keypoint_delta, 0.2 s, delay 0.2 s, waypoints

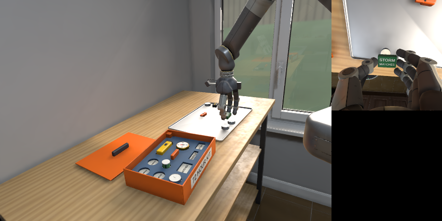R 255 396 957, 0 100 1, 55 0 84, 50, tips 0 -36 176, 30 33 178, 0 37 178, -30 33 177. Base. Camera 484, -3 35 94, 100 9 0

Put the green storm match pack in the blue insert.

R446486418505500513493501483t500502500i500500500m500496499r500499500 B500500500
